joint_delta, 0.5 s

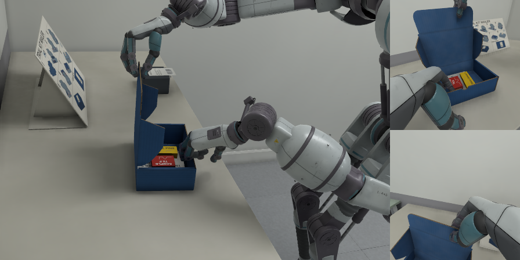R joints 84 29 -65 103 39 -69 74, 782 71 292, 11 40 -91, 99 1 12, 0, tips 22 46 154, 30 66 155, 6 67 154. L joints 21 32 -13 122 33 -67 37, 597 165 62, 4 -41 -91, -100 -1 -4, 47, tips 21 -11 153, 21 -104 154, 8 -54 93. Torso joints 510. Base. Camera 819 1204 772, -16 -85 -50, -99 13 10

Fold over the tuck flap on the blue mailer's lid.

R389538474617114598600499t502525490i499482492m501494497 L501497500482519502498501t500500500i500500500m500499504 T498 B500500500
